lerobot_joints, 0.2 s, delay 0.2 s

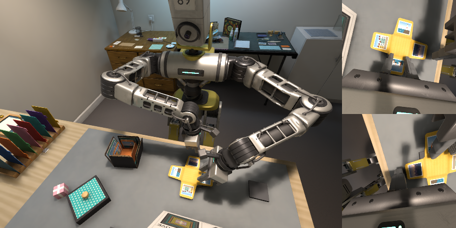R joints 102 7 -105 101 99 -65 2, 358 77 44, 0 18 -98, 100 -2 0, 0. L joints 85 46 -90 98 106 -64 -44, 463 108 49, 0 -50 -87, -100 1 0, 30. Torso joints 371. Base. Camera 771 114 634, -70 -24 -68, -26 96 -7
{"right_j1.pos": 102.1, "right_j2.pos": 7.0, "right_j3.pos": -104.9, "right_j4.pos": 100.7, "right_j5.pos": 99.2, "right_j6.pos": -64.7, "right_j7.pos": 2.0, "right_grip.pos": 0, "left_j1.pos": 85.0, "left_j2.pos": 46.4, "left_j3.pos": -89.8, "left_j4.pos": 97.8, "left_j5.pos": 106.3, "left_j6.pos": -64.4, "left_j7.pos": -44.3, "left_grip.pos": 27, "t1.pos": 371.0, "forward.pos": 0.0, "left.pos": 0.0, "turn_left.pos": 0.0}

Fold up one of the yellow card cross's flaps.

{"right_j1.pos": 101.8, "right_j2.pos": 6.8, "right_j3.pos": -105.1, "right_j4.pos": 100.6, "right_j5.pos": 99.0, "right_j6.pos": -64.5, "right_j7.pos": 2.0, "right_grip.pos": 0, "left_j1.pos": 84.5, "left_j2.pos": 46.4, "left_j3.pos": -89.9, "left_j4.pos": 97.6, "left_j5.pos": 106.0, "left_j6.pos": -64.1, "left_j7.pos": -44.5, "left_grip.pos": 27, "t1.pos": 370.9, "forward.pos": -0.2, "left.pos": 0.0, "turn_left.pos": 0.0}
